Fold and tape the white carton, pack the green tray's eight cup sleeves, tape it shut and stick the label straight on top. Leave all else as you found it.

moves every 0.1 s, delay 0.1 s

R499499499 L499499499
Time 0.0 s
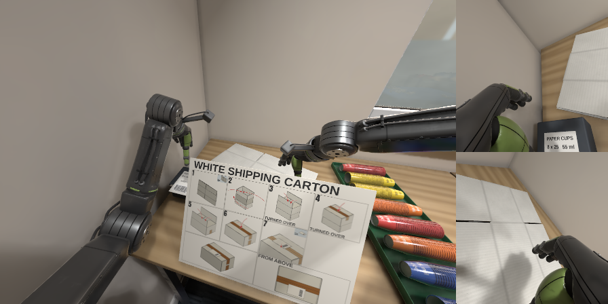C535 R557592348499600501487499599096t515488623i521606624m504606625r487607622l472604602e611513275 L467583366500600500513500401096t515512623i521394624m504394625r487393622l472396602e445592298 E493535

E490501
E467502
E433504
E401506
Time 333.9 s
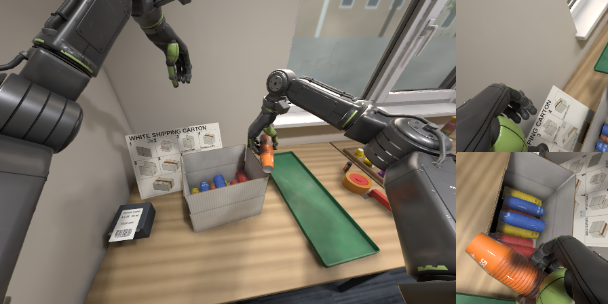C538 R535585362543590498410543505042t516517624i521574626m504574625r488574621l473573609e585546311 L468531375499600496473496404046t515484624i521423625m504423625r487422622l473420609e436526299 E495538

R463502503500483498500
R468502502500485499500
R473502502501486499500
R478502502501488499500
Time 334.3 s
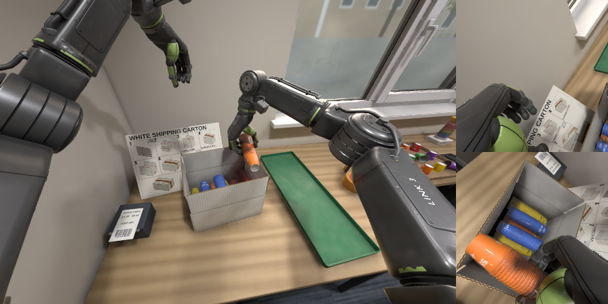C538 R520586364545589509413546483042t516517624i521574626m504574625r488574621l473573609e570546315 L469531375499600496473496404046t515484624i521423625m504423625r487422622l473420609e436526299 E495538

R482502501501490499500
R490500500
R498499499500498500500
hold
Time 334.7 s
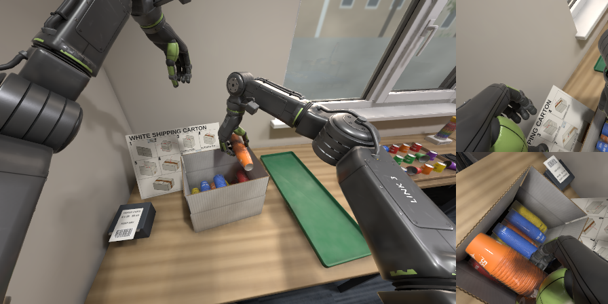C538 R515587365545588513415547475042t516517624i521574626m504574625r488575621l473573609e564547315 L469531375499600496473496404046t515484624i521423625m504423625r487422622l473420609e436526299 E495538

hold
hold
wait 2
R501499498
hold
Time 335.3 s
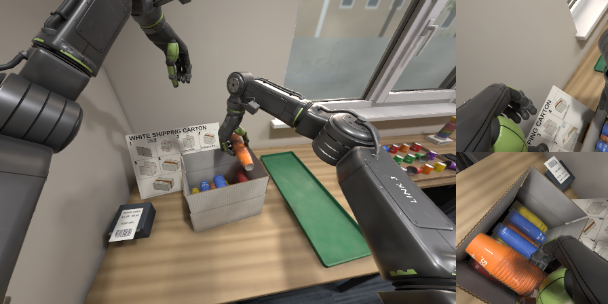C538 R516587365544589513415546475042t516517624i521574626m504574625r488575621l473573609e565547315 L469531375499600496473496404046t515484624i521423625m504423625r487422622l473420609e436526299 E495538

hold
hold
R501513498
R500527498
R500539499e503519502
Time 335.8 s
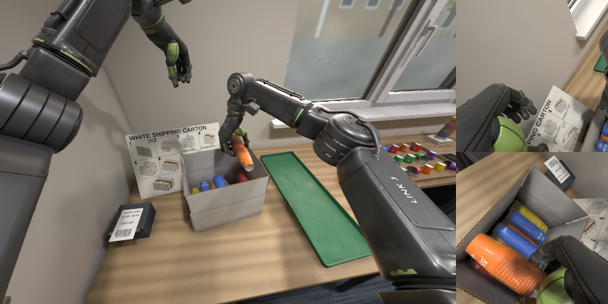C538 R516589365544589513415546475042t516517624i521574626m504574625r488575621l473573609e565548316 L469531375499600496473496404046t515484624i521423625m504423625r487422622l473420609e436526299 E495538

R500548499e504523501
R500565498e502533501
R500576498e498540500
R500558498e496530499
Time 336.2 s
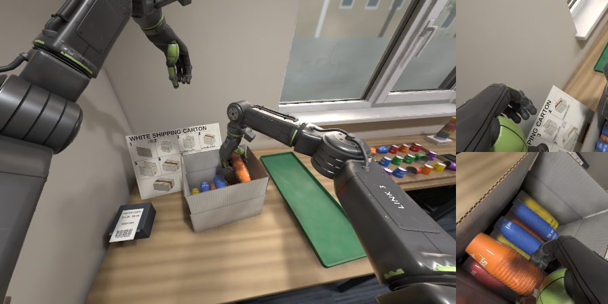C538 R516617365545588513415547475042t516517624i521574626m504574625r488575621l473573609e567564316 L469531375499600496473496404046t515484624i521423625m504423625r487422622l473420609e435527299 E495538

R500530498
R500515498
R501509498t499507499i499496499m500498499r501500500
Rt500502500i500499500m500499500r501500500
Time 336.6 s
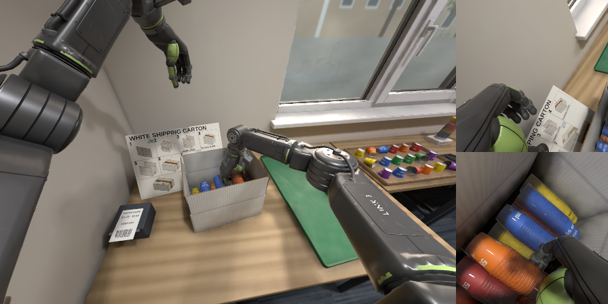C538 R516631364545588513415547475042t516517624i521574626m504574625r488575621l473573609e567568316 L469531375499600496473496404046t515484624i521423625m504423625r487422622l473420609e435527299 E495538

R500500499t500499500i500501500m500501500r500501500l500501500
Rt500497500i501503500m500503500r499503500l500504500
Rt500495500i500505500m500506500r499505500l500506500
Rt500492500i500509500m500510500r500508500l500512500
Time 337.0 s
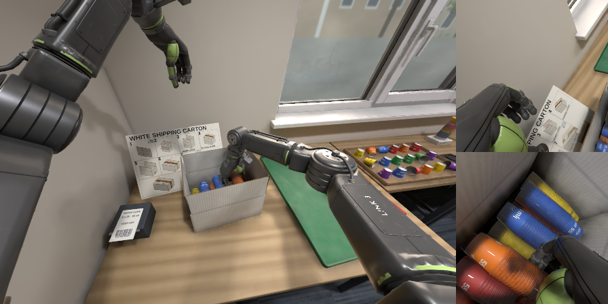C538 R516632365545588513415547475045t516515624i521576626m504575625r488576621l473574609e566569316 L468531375499600496473496404046t515484624i521423625m504423625r487422622l473420609e435527299 E495538

Rt500496500i500506500m500510500
Rm501509500
hold
hold
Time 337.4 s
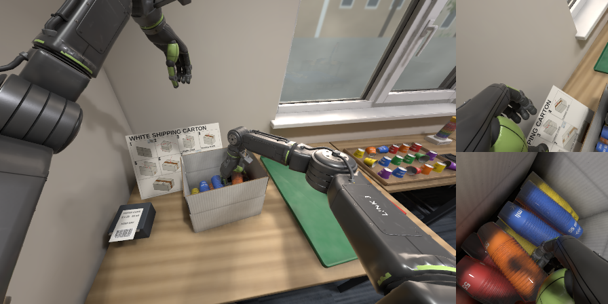C538 R516632365544589513415546475059t515510624i521584626m504585625r488584621l473586609e566569316 L469531375499600496473496404046t515484624i521423625m504423625r487422622l473420609e435527299 E495538

hold
R500494498 L503504498501503500500t500506500i500494500m500494500r500494500l500494500
R500486498m500501499 L506509498501507500500t500518500i500482500m500482500r500483500l500487498
R501473499m500498500 L507512498501509501500t500527499i500473499m500476501r501477500l500480494
